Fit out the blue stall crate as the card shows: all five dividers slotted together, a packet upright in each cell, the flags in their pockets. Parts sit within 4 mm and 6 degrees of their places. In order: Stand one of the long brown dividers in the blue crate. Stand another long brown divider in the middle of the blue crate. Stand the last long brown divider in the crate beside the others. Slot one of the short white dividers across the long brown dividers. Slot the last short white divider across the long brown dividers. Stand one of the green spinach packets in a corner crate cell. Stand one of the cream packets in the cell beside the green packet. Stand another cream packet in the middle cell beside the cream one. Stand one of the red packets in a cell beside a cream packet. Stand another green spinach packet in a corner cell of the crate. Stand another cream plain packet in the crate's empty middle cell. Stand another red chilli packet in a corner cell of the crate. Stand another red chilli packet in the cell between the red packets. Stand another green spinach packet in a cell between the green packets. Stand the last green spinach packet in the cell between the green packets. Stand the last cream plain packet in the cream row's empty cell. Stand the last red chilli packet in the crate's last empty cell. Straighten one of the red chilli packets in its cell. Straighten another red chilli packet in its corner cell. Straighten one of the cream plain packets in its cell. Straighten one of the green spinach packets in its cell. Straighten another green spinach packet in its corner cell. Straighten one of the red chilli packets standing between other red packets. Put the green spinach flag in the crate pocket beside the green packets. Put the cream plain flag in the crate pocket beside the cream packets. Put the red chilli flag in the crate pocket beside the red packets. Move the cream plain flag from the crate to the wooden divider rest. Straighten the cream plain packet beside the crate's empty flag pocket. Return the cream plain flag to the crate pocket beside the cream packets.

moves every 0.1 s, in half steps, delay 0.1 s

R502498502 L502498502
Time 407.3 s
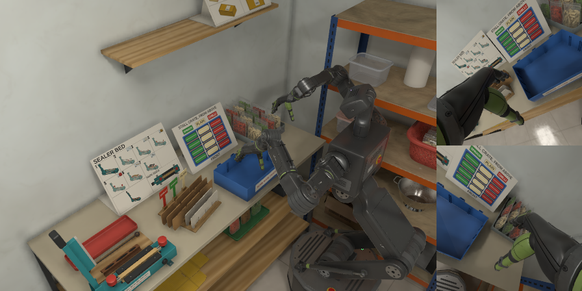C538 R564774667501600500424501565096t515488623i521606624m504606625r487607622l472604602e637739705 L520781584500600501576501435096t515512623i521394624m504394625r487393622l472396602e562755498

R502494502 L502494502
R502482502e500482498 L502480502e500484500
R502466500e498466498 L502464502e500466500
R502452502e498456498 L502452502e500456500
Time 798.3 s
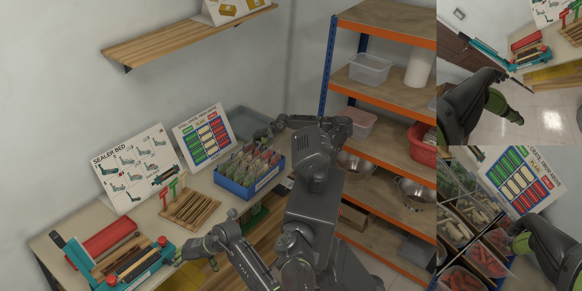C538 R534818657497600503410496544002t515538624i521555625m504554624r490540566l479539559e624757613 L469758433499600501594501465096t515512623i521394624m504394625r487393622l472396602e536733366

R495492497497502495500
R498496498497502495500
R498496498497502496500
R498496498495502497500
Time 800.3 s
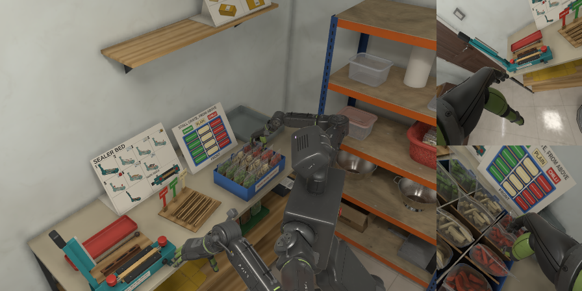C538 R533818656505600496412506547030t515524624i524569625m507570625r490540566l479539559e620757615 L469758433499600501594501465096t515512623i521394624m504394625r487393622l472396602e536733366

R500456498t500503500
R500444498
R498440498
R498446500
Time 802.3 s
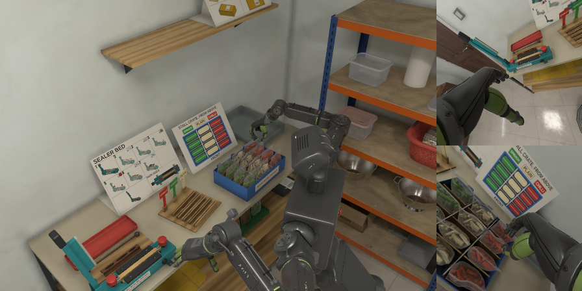C538 R533801656505600496412506547025t515527624i524567625m507567625r490540566l479539559e620756615 L469758433499600501594501465096t515512623i521394624m504394625r487393622l472396602e536733366

hold
R474498483500500502500t500502500i499497500m500498500
R448496464t500506499i499498500m499497499r500500499
R428496450503502504500t500502500i500498500m500498500r500501500
R416496442505502503500t500508498i500497499m500496499r500500499
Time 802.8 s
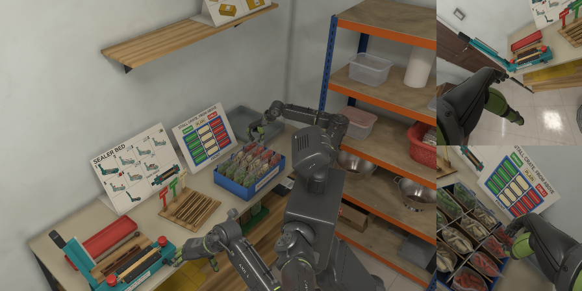C538 R528801652504600496412505547021t515529624i524565625m506565625r490540566l479539559e618756616 L470758433499600501594501465096t515512623i521394624m504394625r487393622l472396602e536733366

R414496438503502504500t500498500i500501500m500501500r500500501
R414494440503502504500t500498501i500500501m500501501
R414494440503502504500i500501501m500502501
R416496440503502505500e428492515 Le500500500
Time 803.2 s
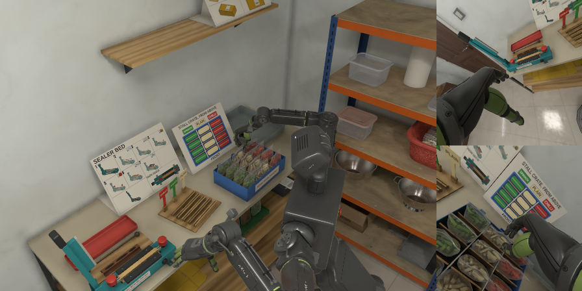C538 R509800640501600498412502548019t515531624i524565625m506565625r490540566l479539559e606756621 L469758433500600501594501465096t515512623i521394624m504394625r487393622l472396602e536733366

R416496440e425486512
R414494440503500505500
R416498440503502504500
R416496440503502504500
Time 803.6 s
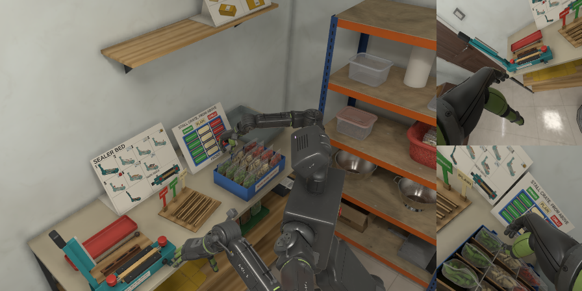C538 R490800627498600500413498549021t515529625i524565626m506565625r490540566l479539559e589753624 L469758433500600501594501465096t515512623i521394624m504394625r487393622l472396602e536733366

R416494440503502505500
R418496440503502505500
R418496440503502505500
R416494442
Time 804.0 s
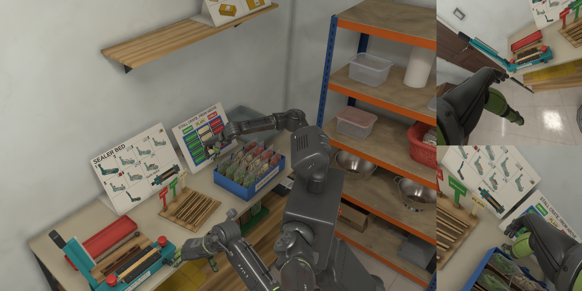C538 R471799614495600502414495550021t515529625i524565626m506565625r490540566l479539559e569753623 L469758433500600501594501465096t515512623i521394624m504394625r487393622l472396602e536733366

R416494442503502504500e409492468
R418496440503502505500e415488463
R418494440503502505500
R420494441503502505500
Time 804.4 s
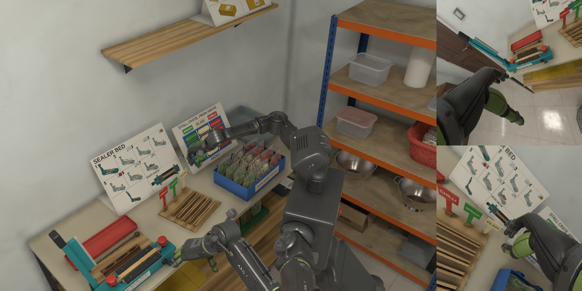C538 R452799601493600504415492552021t515529625i524565626m506565625r490540566l479539559e548751616 L469758433500600501594501465096t515512623i521394624m504394625r487393622l472396602e536733366

R427496446503500505500
R435496452503500505500
R447498462
R461500471501502504500
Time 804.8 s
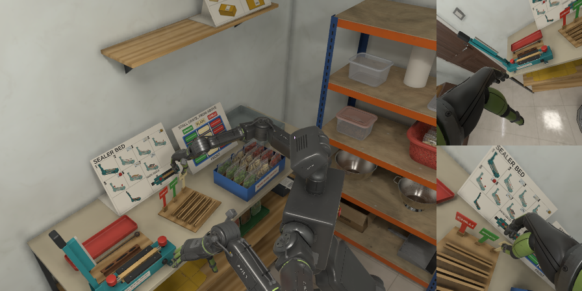C538 R435798589490599506415488552021t515529625i524565626m506565625r490540566l479539559e532752605 L469758433500600501594501465096t515512623i521394624m504394625r487393622l472396602e536733366

R481500486
R495500497500500502500
R502498502
hold
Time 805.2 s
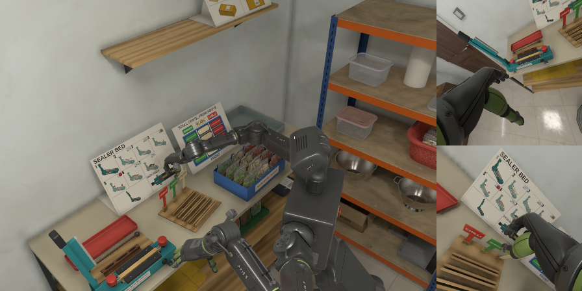C538 R429799585489599507416487553021t515529625i524565626m506565625r490540566l479539559e527753600 L469758433500600501594501465096t515512623i521394624m504394625r487393622l472396602e536733366

hold
hold
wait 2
R505496505
hold
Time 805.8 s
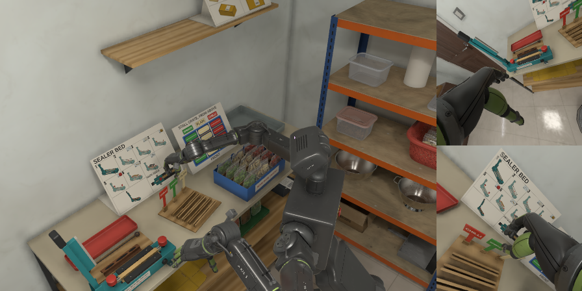C538 R429799585489599507416487553021t515529625i524565626m506565625r490540566l479539559e527753600 L469758433500600501594501465096t515512623i521394624m504394625r487393622l472396602e536733366

hold
R504498501
hold
R502500502
R501518496500500502500
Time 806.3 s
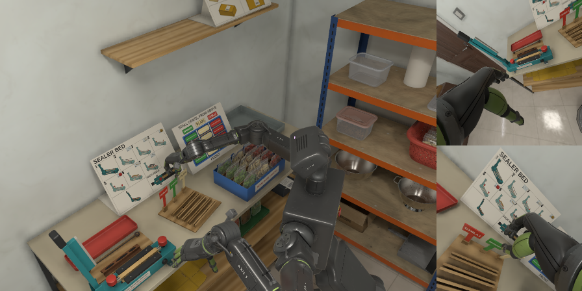C538 R430799585489599507416487553021t515529625i524565626m506565625r490540566l479539559e527753601 L469758433500600501594501465096t515512623i521394624m504394625r487393622l472396602e536733366

R502540491501498506500e500518502
R503546493e500518502
R504540499
R502524500
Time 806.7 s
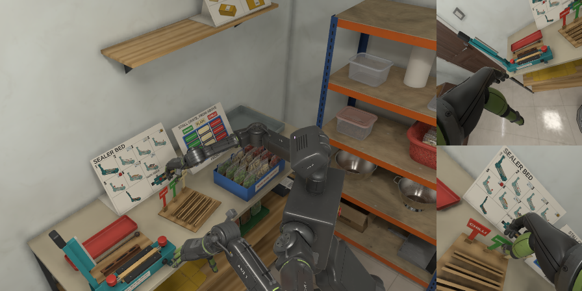C538 R430807584486599508416484552021t515529625i524565626m506565625r490540566l479539559e527755601 L469758433500600501594501465096t515512623i521394624m504394625r487393622l472396602e536733366

hold
hold
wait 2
Rt500506500i500494500m500495500
hold
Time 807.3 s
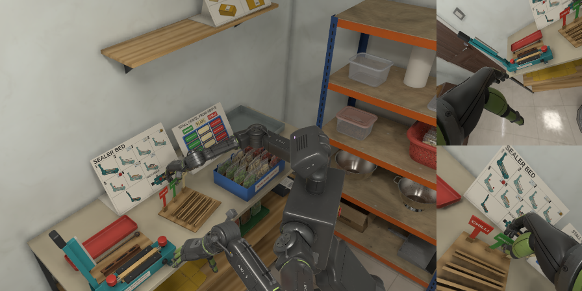C538 R430809584486599508416484552020t515529625i524565626m506565625r490540566l479539559e527757601 L469758433500600501594501465096t515512623i521394624m504394625r487393622l472396602e537733366

Rt500506500i500494500m500494500
Rt500505500i500494500m500494500
Rt500505500i500494500m500494500
Rt500505500i500493500m500494500
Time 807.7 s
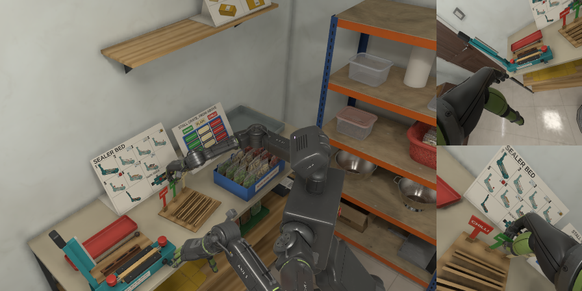C538 R430809584486599508416484552005t515537625i524557626m506557626r490540566l479539559e527757601 L469758433500600501594501465096t515512623i521394624m504394625r487393622l472396602e537733366

Rt500505500m500494500
Rt501513495i498493497m499494497r500500498
Rt503528486i496487493m499489492r500500497l500500498
Rt505539476i495481489m498483488
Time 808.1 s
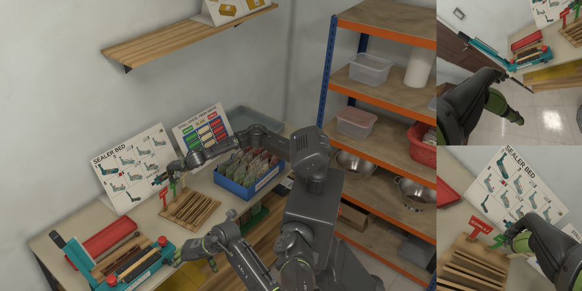C538 R430809584486599508416484552000t515540625i524553626m506553626r490540566l479539559e527757601 L469758433500600501594501465096t515512623i521394624m504394625r487393622l472396602e537733366

Rt505537478r500500497l501500497
Ri496479490m498482489r500500497
Rr500500497l501501498
Rr500500497l500500498
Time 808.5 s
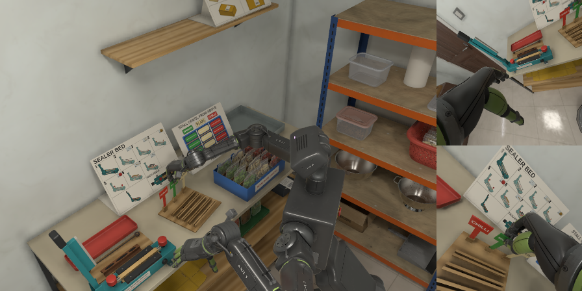C538 R429809584486599508416484552000t515542623i522554626m506553625r490540562l479539556e527757601 L469758433500600501594501465096t515512623i521394624m504394625r487393622l472396602e537733366

hold
Ri496478489r500498498l500500498
hold
hold
hold
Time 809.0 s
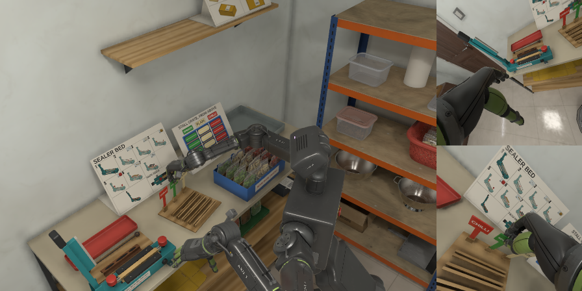C538 R429809584486599508416484552000t515542624i524553626m505553625r491538559l479540553e527757601 L469758433500600501594501465096t515512623i521394624m504394625r487393622l472396602e537733366

hold
Rt506536479
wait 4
R504474501
R504450501
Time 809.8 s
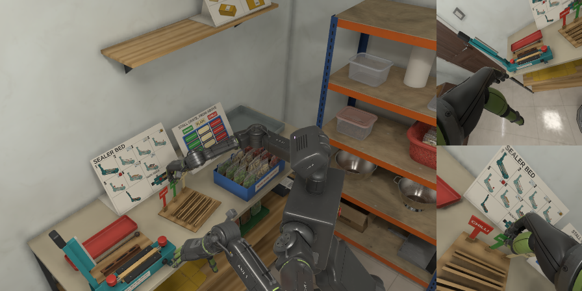C538 R430809584486599508416484552000t515542624i524553626m505553625r491538559l479540553e527757601 L469758433500600501594501465096t515512623i521394624m504394625r487393622l472396602e537733366

R502430502
R502418502e502456498
R502406502
R504400501
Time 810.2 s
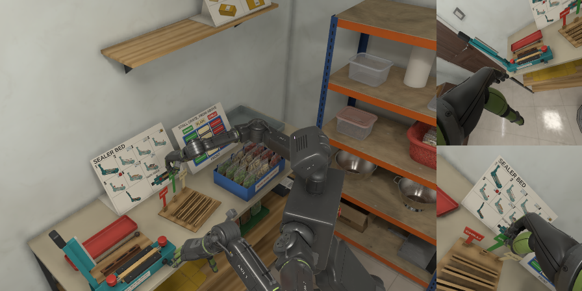C538 R430793584486599508416484552000t515542624i524553626m505553625r491538559l479540553e527750601 L469758433500600501594501465096t515512623i521394624m504394625r487393622l472396602e536734366

R509398506
R519406514498502500500
R540436537498504500500
R563468558500506498500e554482544
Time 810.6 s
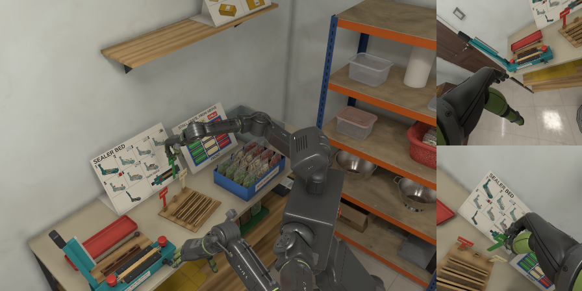C538 R432772586486599507416484553000t515542624i524553626m505553625r491538559l479540553e529741601 L469758433500600501594501465096t515512623i521394624m504394625r487393622l472396602e536734366

R574496570500506498500
R576512570500506498500
R575522566500508498500
R573520564500508498500
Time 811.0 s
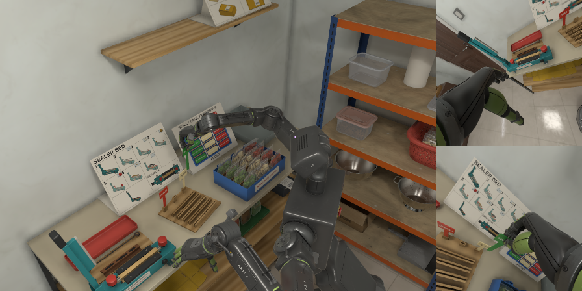C538 R448773601487599508419485557000t515542624i524553626m505553625r491538559l479540553e543741611 L469758433500600501594501465096t515512623i521394624m504394625r487393622l472396602e536733366

R573522566498506498500
R573524566498506498500e578512533
R573522566500506498500
R573520564500506498500
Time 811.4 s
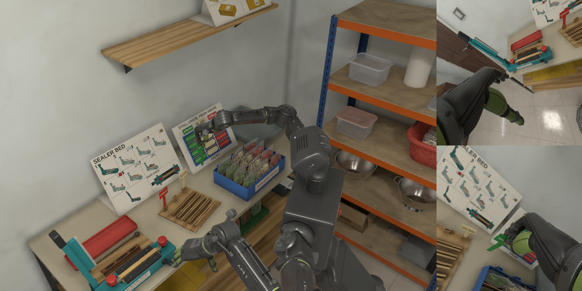C538 R464778615489599508422486561000t515542624i524553626m505553625r491538559l479540553e559745620 L469758433500600501594501465096t515512623i521394624m504394625r487393622l472396602e536733366

R568520559500506498500
R558520553500506498500
R548518543500504498500
R536514533
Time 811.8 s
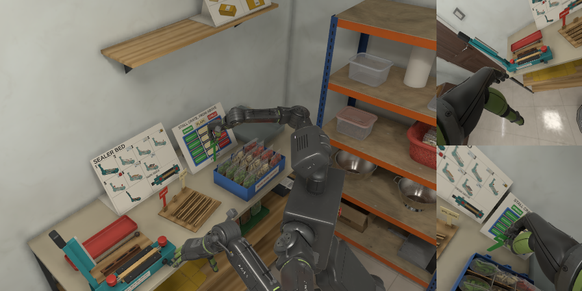C538 R478782628490599508425487564000t515542624i524553626m505553625r491538559l479540553e575749623 L469758433500600501594501465096t515512623i521394624m504394625r487393622l472396602e536733366

R520508516500502498500
hold
R500498498
hold
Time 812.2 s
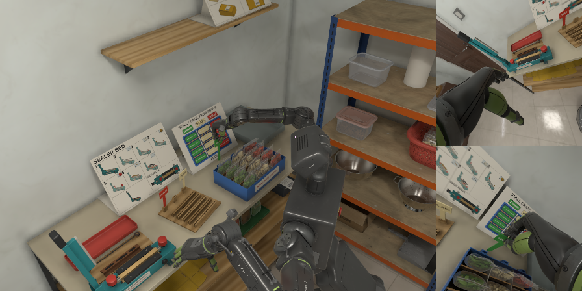C538 R482784631491599508425488565000t515542624i524553626m505553625r491538559l479540553e580750624 L469758433500600501594501465096t515512623i521394624m504394625r487393622l472396602e536733366

R500498500
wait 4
R500498498
hold
hold
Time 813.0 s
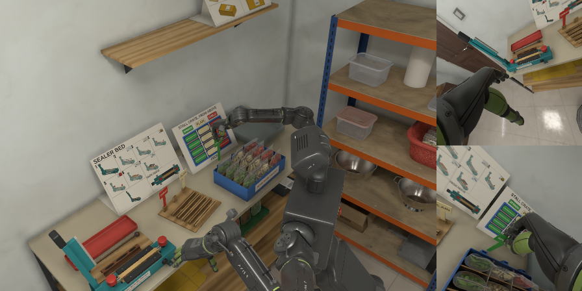C538 R481784631491599508425488565000t515542624i524553626m505553625r491538559l479540553e580750624 L469758433500600501594501465096t515512623i521394624m504394625r487393622l472396602e536733366

hold
R501510496
R503520493498498502500
R503520495
